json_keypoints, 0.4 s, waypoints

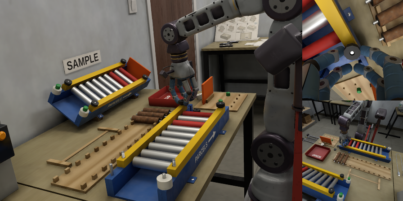R 626 -100 88, -4 -8 -100, 90 -43 0, 23, tips 18 -20 147, 18 19 146, -18 9 143, -18 -9 143. Camera 205 887 434, 48 -83 -30, -88 -47 -10
{"arm": {"points": [631.4, -89.9, 207.2, 606.9, -90.7, 87.8, 645.7, -109.3, 87.7], "thumb": [18.2, -19.8, 146.9], "index": [18.4, 19.2, 146.3], "middle": [-18.4, 8.8, 143.0], "ring": [-18.4, -8.6, 143.1]}}

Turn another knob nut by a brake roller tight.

{"arm": {"points": [628.1, -87.0, 207.2, 614.7, -74.6, 87.7, 619.4, -102.6, 87.7], "thumb": [18.2, -12.7, 144.9], "index": [18.4, 11.3, 144.5], "middle": [-18.4, 10.8, 144.0], "ring": [-18.4, -11.7, 144.1]}}
